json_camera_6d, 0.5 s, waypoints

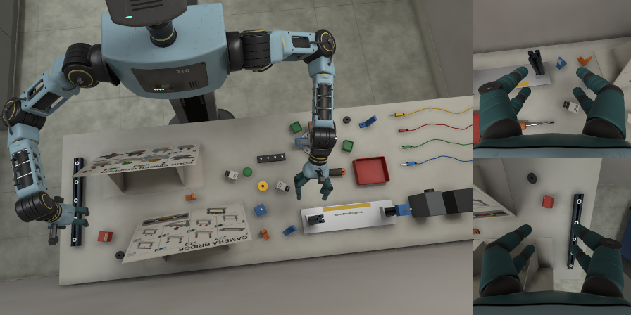R -540 209 1049, 0 35 94, -100 9 -4, 59, tips 19 -38 131, 19 37 131, -19 38 131, -19 -37 131. L 261 126 1105, -4 85 52, -100 -4 0, 70, tips 18 43 131, 19 -43 131, -19 -44 131, -19 43 131. Base. Camera 1315, 1 -24 -97
{"right": {"position": [-0.540, 0.209, 1.049], "rotation": [0.098, 0.932, -0.350, -0.995, 0.091, -0.036], "gripper": 0.059, "thumb": [0.019, -0.038, 0.131], "index": [0.019, 0.037, 0.131], "middle": [-0.019, 0.038, 0.131], "ring": [-0.019, -0.037, 0.131]}, "left": {"position": [0.261, 0.126, 1.105], "rotation": [-0.017, 0.521, -0.854, -0.999, -0.039, -0.003], "gripper": 0.070, "thumb": [0.018, 0.043, 0.131], "index": [0.019, -0.043, 0.131], "middle": [-0.019, -0.044, 0.131], "ring": [-0.019, 0.043, 0.131]}, "base": [0.000, 0.000, 0.000]}

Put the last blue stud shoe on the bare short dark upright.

{"right": {"position": [-0.540, 0.209, 1.049], "rotation": [0.098, 0.931, -0.350, -0.995, 0.091, -0.037], "gripper": 0.059, "thumb": [0.019, -0.038, 0.131], "index": [0.019, 0.038, 0.131], "middle": [-0.019, 0.038, 0.131], "ring": [-0.019, -0.038, 0.131]}, "left": {"position": [0.181, 0.159, 1.167], "rotation": [-0.421, 0.462, -0.780, -0.860, -0.476, 0.182], "gripper": 0.071, "thumb": [0.018, 0.044, 0.131], "index": [0.019, -0.044, 0.131], "middle": [-0.019, -0.044, 0.130], "ring": [-0.019, 0.044, 0.131]}, "base": [0.000, 0.000, 0.000]}
